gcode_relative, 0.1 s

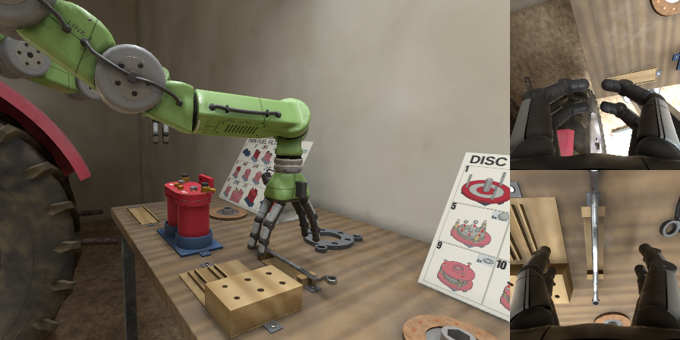R 595 -245 871, 0 0 -100, 100 1 0, 126, tips 18 -74 147, 18 73 147, -18 74 147, -18 -73 147. L 529 458 1032, 0 0 -100, -24 -97 0, 15, tips 19 15 131, 18 -16 131, -18 -15 131, -18 16 131. Base. Camera 195 -734 1109, 54 83 -14, 84 -54 2

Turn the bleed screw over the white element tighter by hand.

T1 G91 G1 X-0.2 Y-0.2 Z11.0 A0.0 B0.0 C0.0 S125.6
T2 G91 G1 X0.0 Y0.0 Z0.0 A0.0 B0.0 C0.0 S15.1
